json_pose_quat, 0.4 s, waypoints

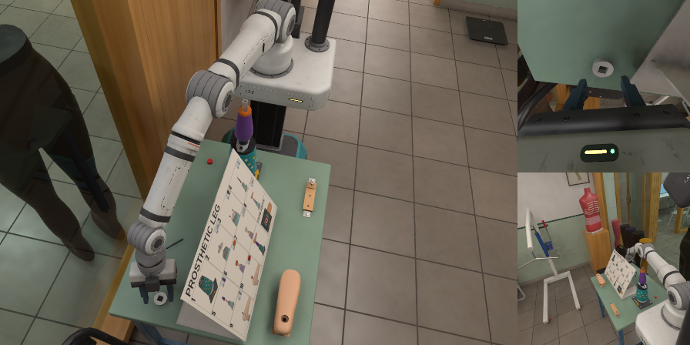R 843 -148 41, 35 10 -93, -29 96 0, 54. Base. Camera 1109 108 1105, -56 -5 -82, -19 98 6
{"arm": {"position": [0.843, -0.148, 0.041], "rotation": [0.183, -0.145, 0.972, 0.026], "gripper": 0.054}, "base": [0.000, 0.000, 0.000]}

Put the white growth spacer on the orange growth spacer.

{"arm": {"position": [0.844, -0.148, 0.040], "rotation": [0.185, -0.145, 0.972, 0.025]}}
